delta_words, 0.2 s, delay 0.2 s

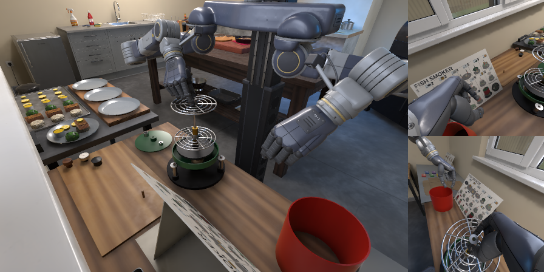R -37 285 630, 41 91 -5, -14 0 -99, 9, tips 15 29 124, 16 61 125, 7 45 63, -10 43 56, -22 42 51. L 155 301 380, -19 93 33, 86 0 50, 9, tips 15 -30 124, 15 -64 126, 6 -44 74, -10 -40 66, -21 -39 60. Base. Camera 582, 0 56 83, 100 0 0

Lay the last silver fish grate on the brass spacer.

R down 8 near 1 tipaway 0 close 9t502517495i502483494m500500500r500499500l501499501 L right 0t500500500i500500500m500501500r500500500l500500499 B500500500
